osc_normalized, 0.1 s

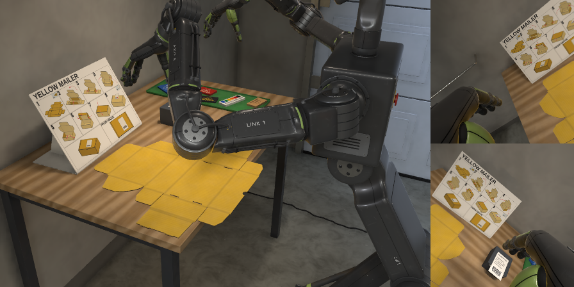R 494 -210 1228, -1 0 -100, 100 0 -1, 96, tips 15 -12 123, 21 106 124, 4 106 125, -13 107 122, -28 104 102. L 517 214 1211, -1 0 -100, -100 0 1, 96, tips 15 12 123, 21 -106 124, 4 -106 125, -13 -107 122, -28 -104 102. Base. Camera -71 1190 1655, 34 -81 -48, -92 -39 1

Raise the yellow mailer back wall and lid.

[-0.002, -0.002, 0.001, 0.000, 0.000, 0.000, -1.00, 0.000, 0.000, 0.000, 0.000, 0.000, 0.000, 0.000, 0.000, 0.000, 0.000, 0.000, 0.000, 0.000, 0.000, 0.000, -0.002, -0.002, 0.001, 0.000, 0.000, 0.000, -1.00, 0.000, 0.000, 0.000, 0.000, 0.000, 0.000, 0.000, 0.000, 0.000, 0.000, 0.000, 0.000, 0.000, 0.000, 0.000, 0.056, 0.048, -0.038]
